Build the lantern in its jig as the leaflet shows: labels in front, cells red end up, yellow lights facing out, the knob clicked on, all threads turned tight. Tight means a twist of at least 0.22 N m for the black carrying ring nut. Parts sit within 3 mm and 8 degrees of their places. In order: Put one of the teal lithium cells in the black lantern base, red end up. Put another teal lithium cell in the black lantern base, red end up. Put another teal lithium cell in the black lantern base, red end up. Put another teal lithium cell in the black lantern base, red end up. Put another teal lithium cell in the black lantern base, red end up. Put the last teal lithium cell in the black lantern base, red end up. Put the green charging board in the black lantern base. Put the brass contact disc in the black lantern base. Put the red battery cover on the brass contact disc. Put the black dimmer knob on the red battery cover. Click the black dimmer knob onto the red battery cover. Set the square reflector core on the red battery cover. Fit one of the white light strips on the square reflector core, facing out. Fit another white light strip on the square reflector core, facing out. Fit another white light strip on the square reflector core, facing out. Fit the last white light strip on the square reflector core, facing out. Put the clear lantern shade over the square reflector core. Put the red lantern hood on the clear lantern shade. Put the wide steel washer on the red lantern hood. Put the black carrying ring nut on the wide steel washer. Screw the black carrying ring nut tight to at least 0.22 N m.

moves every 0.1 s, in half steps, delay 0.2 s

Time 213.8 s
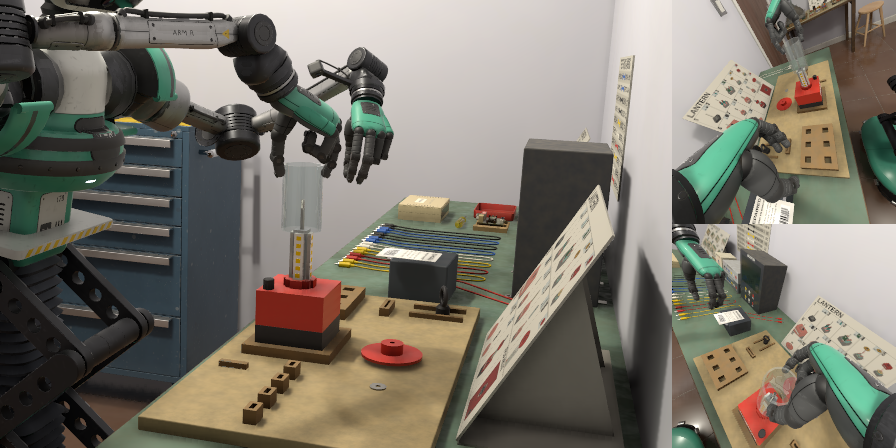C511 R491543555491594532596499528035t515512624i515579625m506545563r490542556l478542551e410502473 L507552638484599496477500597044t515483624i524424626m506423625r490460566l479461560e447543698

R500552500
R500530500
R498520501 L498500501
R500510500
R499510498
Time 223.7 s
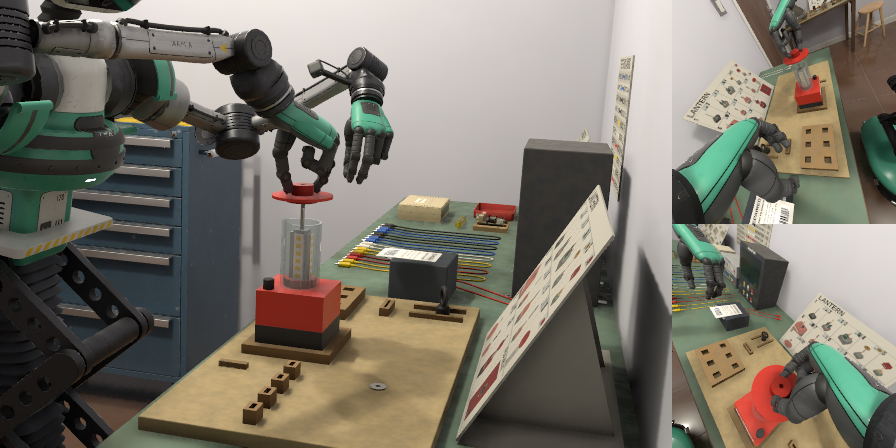C511 R491547556494596528596498528015t514525624i516565625m506545563r490543556l478542551e411501474 L507552638484599496477500597044t515483624i524424626m506423625r490460566l479461560e447543698

R502524499
R500532500499500504500
R500526500
R500520500
R500514500
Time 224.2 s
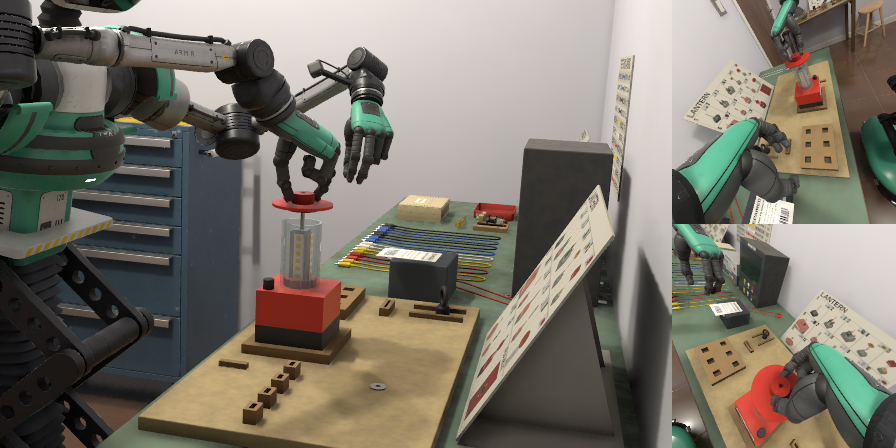C511 R491551556493596528596499528015t515525624i516565625m506545563r490543556l478542551e412503474 L507552638484599496477500597044t515483624i524424626m506423625r490460566l479461560e447543698

R500510500
R500508500
R500508500
R500508500
hold
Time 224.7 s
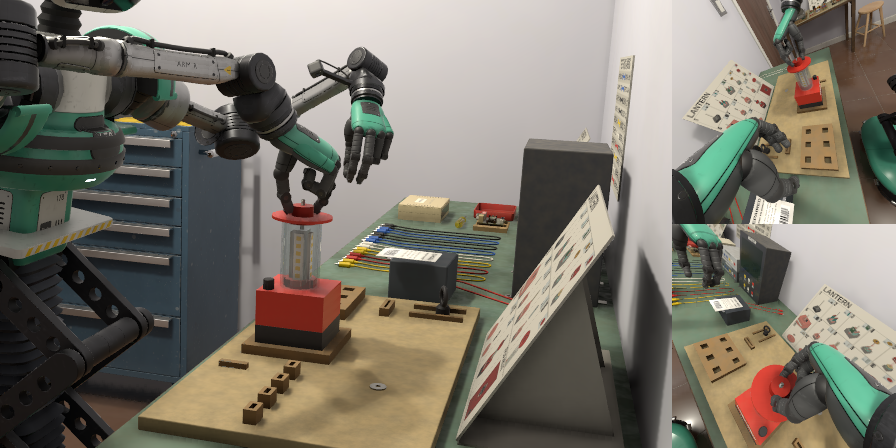C511 R491555556492596528596500528015t515525624i516565625m506545563r490543556l478542551e412504474 L507552638484599496477500597044t515483624i524424626m506423625r490460566l479461560e447543698

hold
R498500501
hold
hold
hold
Ri501490497
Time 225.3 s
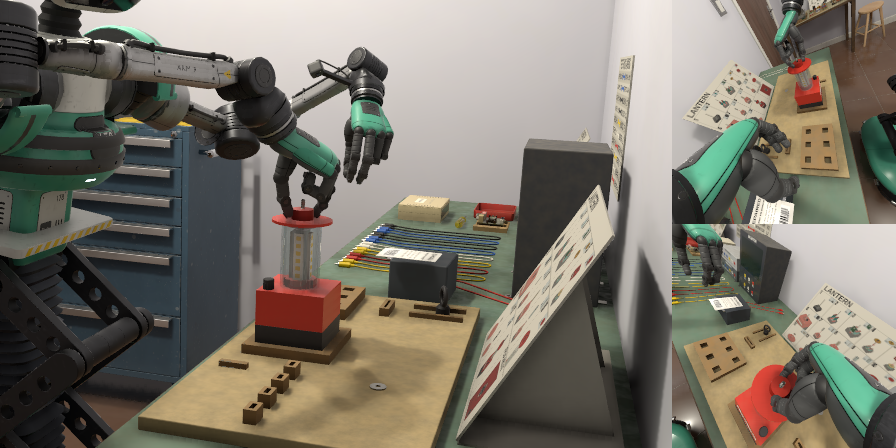C511 R491556556492596528596500528015t515525624i516565625m506545563r490543556l478542551e412504474 L507552638484599496477500597044t515483624i524424626m506423625r490460566l479461560e447543698

Rt501507500i500497500
Rt500493503i499511503m500499503r500500501l500500501
R500500500t500477502i499530501m500498507r500499502
Rt499470500i499533499m500498508r500499505l501498505
Rt500471496i500526497m500500506r500498508l501498506
Ri501513497m500500505l500499503
Rt501492498i501506498r500499505l500500502
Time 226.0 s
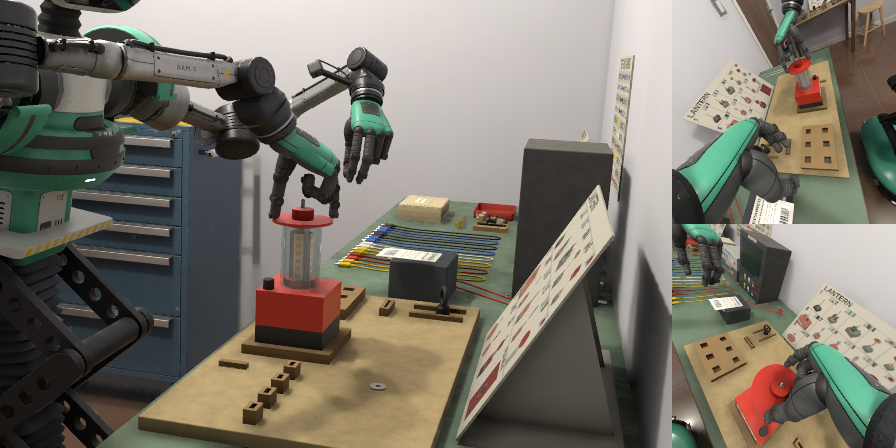C511 R491556556492596528596500528055t514500626i514597626m506543570r490541560l478540554e412504474 L507552638484599496477500597044t515483624i524424626m506423625r490460566l479461560e447543698

Rm500500502l500500502
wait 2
Rl501500501
Rt500501500i500496501l501499501
R501484496t500506501i500487502
R503464489498500501500t500511501i500482496e493484498
